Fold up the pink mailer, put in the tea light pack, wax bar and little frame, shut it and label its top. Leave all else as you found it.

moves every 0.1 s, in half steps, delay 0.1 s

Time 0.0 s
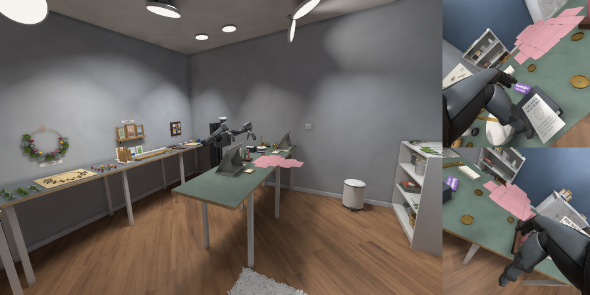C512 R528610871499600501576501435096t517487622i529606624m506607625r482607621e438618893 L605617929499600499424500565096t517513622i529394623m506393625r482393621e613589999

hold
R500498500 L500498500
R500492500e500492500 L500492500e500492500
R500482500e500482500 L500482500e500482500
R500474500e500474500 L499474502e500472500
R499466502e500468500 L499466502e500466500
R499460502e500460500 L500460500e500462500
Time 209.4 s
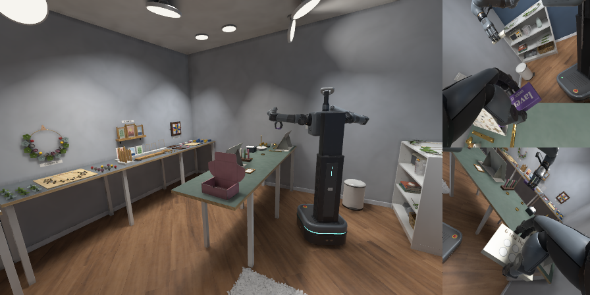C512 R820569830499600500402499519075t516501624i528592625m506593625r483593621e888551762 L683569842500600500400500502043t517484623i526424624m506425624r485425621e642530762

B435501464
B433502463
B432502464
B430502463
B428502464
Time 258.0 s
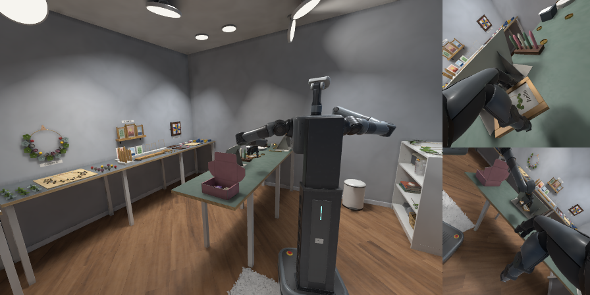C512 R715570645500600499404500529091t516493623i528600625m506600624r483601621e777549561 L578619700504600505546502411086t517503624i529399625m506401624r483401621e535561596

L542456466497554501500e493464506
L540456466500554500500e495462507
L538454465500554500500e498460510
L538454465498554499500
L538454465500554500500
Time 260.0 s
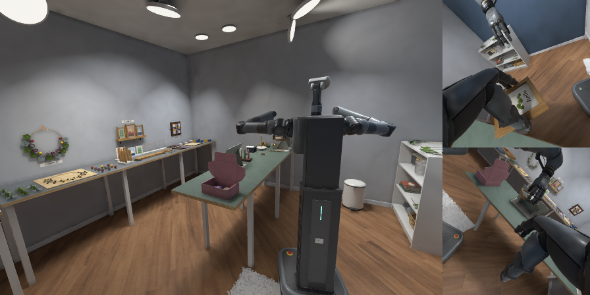C512 R715570645500600500404500529091t516493623i528600625m506600624r483601621e777549561 L630571666500600499400500503086t517503624i529399625m506401624r483401621e537541607

L506490489
L496500494501500498500
hold
Lt499487501i500504501m500506501
hold
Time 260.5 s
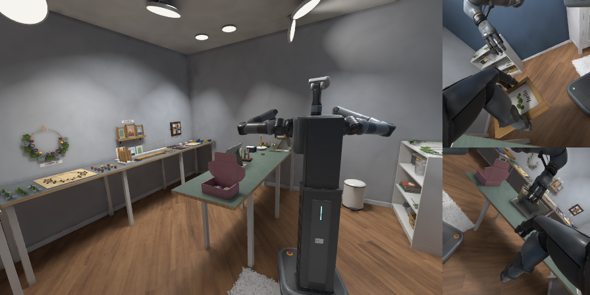C512 R715570645500600500404500529091t516493623i528600625m506600624r483601621e777549561 L632569664500600499401500513086t517503624i529399625m506401624r483401621e540543612

B498500498
B495500495
B491500491
B487500487
B483500483
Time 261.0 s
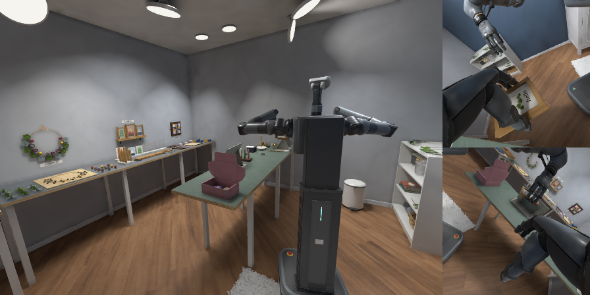C512 R717570642500600499405500531091t516493623i528600625m506600624r483601621e777549558 L634569662500600499401500514086t517503624i528399625m506401625r483401621e541543611

B480500479
L498498495 B476501475
R502500494 B471501467
L500498494 B468501466
B466501468
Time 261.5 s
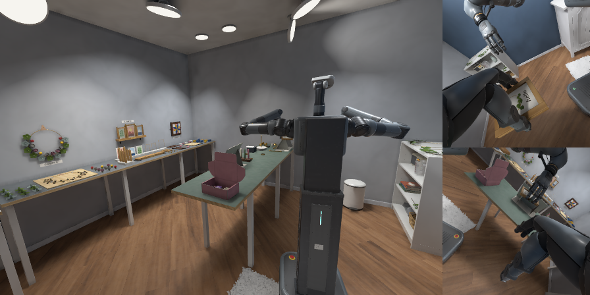C512 R723570623500600499408500539091t516493623i528600625m506600624r483601621e776549536 L642570651500600499403500523086t517503624i528399625m506401625r483401621e544543609

B463501465
Lt501488501i500504501 B460502461
B457502458
B454502456
B451502454
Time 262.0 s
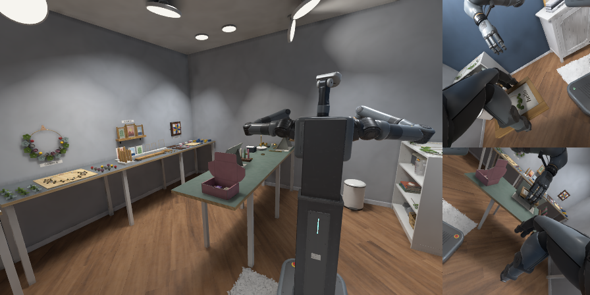C512 R728570590500600499415500552091t516493623i528600625m506601624r483601621e768549497 L653569630499600499407500537086t517503623i528400625m506401625r483401621e550543603

B445502454
B442503446
B442503442
L502512522 B441503442
B439503441
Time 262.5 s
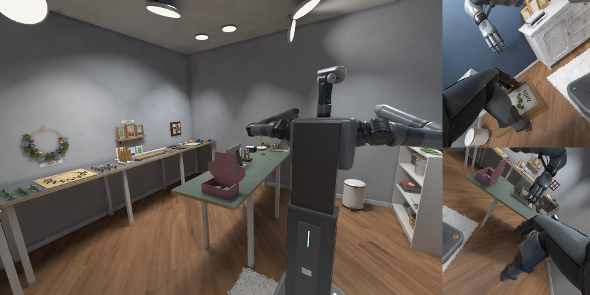C512 R724569544501600500427501568091t516493623i528600625m506601624r483601621e750551451 L658569599500600499416501554086t517503623i528400625m506401625r483401621e558545594

B437504436
B435505433
B432505433
B430505436
B429505436
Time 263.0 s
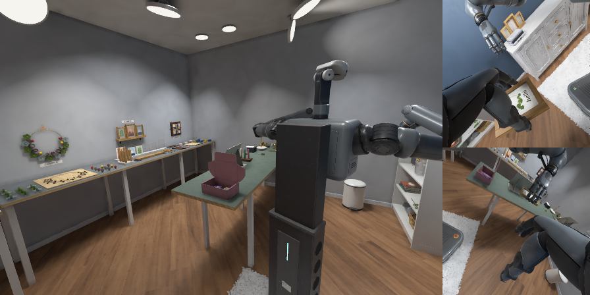C512 R716570489499600501446499584091t516493623i528600625m506600624r483601621e715551395 L665568557499600500432499574086t517503623i528400625m506401625r483401621e565546581

B428505433
B427505430
L503500492 B426505429
B425506428
R492498504 B425506428
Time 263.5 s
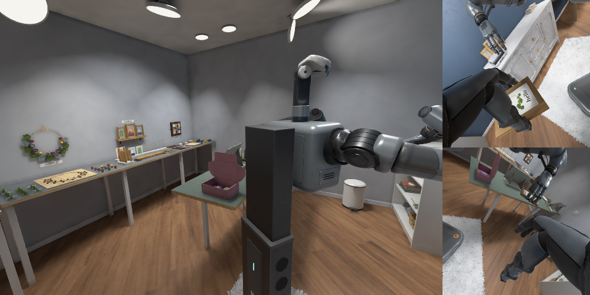C512 R688570436499600500470499595091t516493623i528600625m506600624r483601621e662551346 L657569516499600500454500589086t517503623i528400625m506401625r483401621e565546564

B425506429
B424506430
B424506429
B424506429
B425506429
